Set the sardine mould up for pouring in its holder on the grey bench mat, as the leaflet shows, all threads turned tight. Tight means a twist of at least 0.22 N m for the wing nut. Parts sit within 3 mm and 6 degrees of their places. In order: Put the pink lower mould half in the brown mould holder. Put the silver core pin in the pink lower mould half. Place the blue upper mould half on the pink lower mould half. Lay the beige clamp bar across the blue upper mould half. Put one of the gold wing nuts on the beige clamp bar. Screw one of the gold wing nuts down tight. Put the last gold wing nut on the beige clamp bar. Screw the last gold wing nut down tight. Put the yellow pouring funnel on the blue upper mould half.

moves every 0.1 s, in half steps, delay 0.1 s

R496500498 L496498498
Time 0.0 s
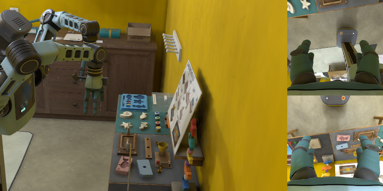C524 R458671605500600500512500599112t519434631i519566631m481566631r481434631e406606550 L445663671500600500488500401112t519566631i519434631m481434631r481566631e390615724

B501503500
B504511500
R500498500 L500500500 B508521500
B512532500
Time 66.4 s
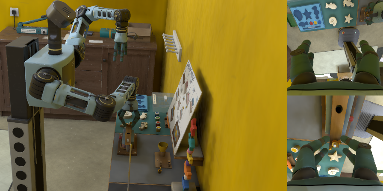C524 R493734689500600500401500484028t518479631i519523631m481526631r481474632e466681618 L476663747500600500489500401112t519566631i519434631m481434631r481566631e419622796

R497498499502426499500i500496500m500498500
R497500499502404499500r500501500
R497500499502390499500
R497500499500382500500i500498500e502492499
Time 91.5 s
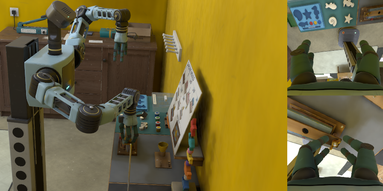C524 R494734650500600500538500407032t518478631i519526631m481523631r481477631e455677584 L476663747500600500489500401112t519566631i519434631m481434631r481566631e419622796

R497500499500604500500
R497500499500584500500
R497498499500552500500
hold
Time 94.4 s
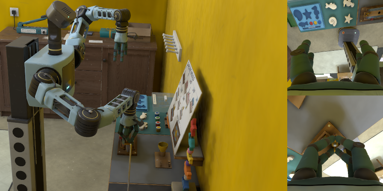C524 R494734650500600500431500427000t519494630i519507630m481505630r481492630e454681584 L476663747500600500489500401112t519566631i519434631m481434631r481566631e419622796

R497498499500644500500
R497498499500644500500
R497498499500644500500
R497498499500630500500
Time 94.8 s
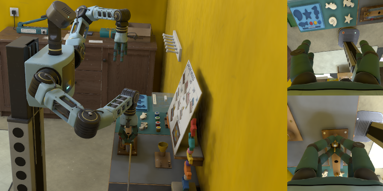C524 R494734650500600500401500513000t519494630i519507630m481505630r481492630e453683585 L476663747500600500489500401112t519566631i519434631m481434631r481566631e419622796

R497498499500610500500
R497498499500576500500i500465472m500464471r500535473
R497498499500544500500
Ri500467473m500462470r500533474
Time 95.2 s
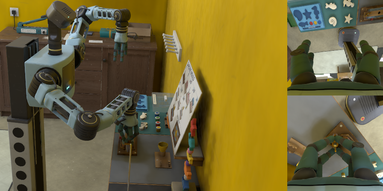C524 R494734650500600500431500572000t518492630i519505630m481508631r481495630e453686586 L476663747500600500489500401112t519566631i519434631m481434631r481566631e419622796

hold
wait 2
R496496501t500515493i500481489m500478488r500518490
R496494501t500499500i500499500m500501500r500501500
Rt500498500i500502500m500502500r500498500
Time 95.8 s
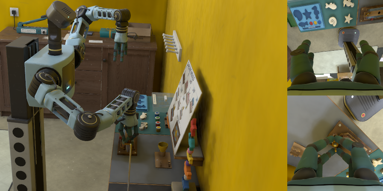C524 R494734650500600500436500577000t518491631i519505630m481509631r481495630e453686586 L476663747500600500489500401112t519566631i519434631m481434631r481566631e419622796

R497488499t500497500i500504500m500504500r500496500
R504472499501506497500t500491500i500512500m500510500r500489500
R519456497501512497500t500477499i500524501m500522500r500474500
R551450497502526492500i500523501r500477500
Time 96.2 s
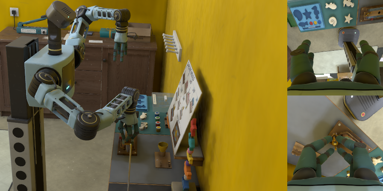C524 R495731650501600500438501578013t518483631i519513630m481516631r481487631e453685586 L476663747500600500489500401112t519566631i519434631m481434631r481566631e419622796

R583452495501542487500t500488500
R611462493505556482500r500494500
R625472493506562479500r500498500
R624478491507562478500
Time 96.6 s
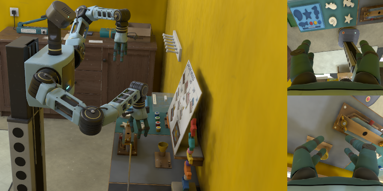C524 R509724649508600501459503591049t518466631i519532631m481533631r481468631e457682589 L476663747500600500489500401112t519566631i519434631m481434631r481566631e419622796

R615482493508558480500
R594486493508548483500
R569490495507536486500
R541494497503522491500
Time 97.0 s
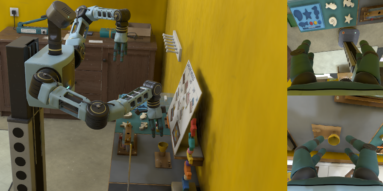C524 R529721648517599501491501600050t518467631i519532631m481533631r481467631e462679597 L476663747500600500489500401112t519566631i519434631m481434631r481566631e419622796

hold
hold
hold
R498498497501500497500
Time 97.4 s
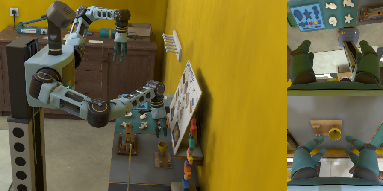C524 R533721648520598500498500600050t518467631i519532631m481533631r481467631e463678600 L476663747500600500489500401112t519566631i519434631m481434631r481566631e419622796

hold
hold
R497500499
R500514500
